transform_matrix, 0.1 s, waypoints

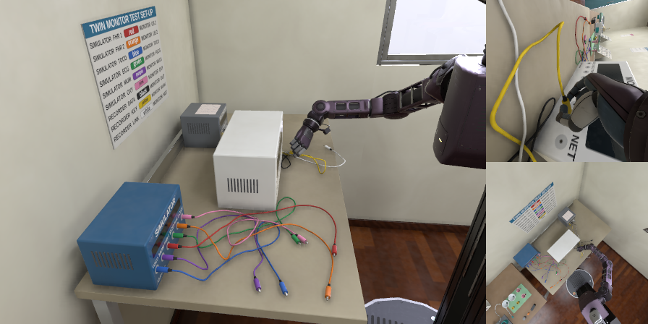R 538 -269 48, 63 11 -77, -21 98 -3, 2, tips 17 28 90, 16 48 91, 6 38 53, -9 37 46, -18 35 42. Base. Camera 316 855 666, 31 -81 -49, -94 -33 -4
matrix: -0.749 -0.208 0.629 0.538 -0.176 0.978 0.113 -0.269 -0.639 -0.026 -0.769 0.048; gripper: 0.002; thumb: 0.017 0.028 0.090; index: 0.016 0.048 0.091; middle: 0.006 0.038 0.053; ring: -0.009 0.037 0.046; little: -0.018 0.035 0.042
base: 0.000 0.000 0.000

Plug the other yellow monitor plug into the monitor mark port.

matrix: -0.747 -0.194 0.636 0.540 -0.167 0.981 0.104 -0.268 -0.644 -0.029 -0.765 0.044; gripper: 0.001; thumb: 0.015 0.036 0.086; index: 0.017 0.040 0.086; middle: 0.006 0.038 0.052; ring: -0.009 0.036 0.047
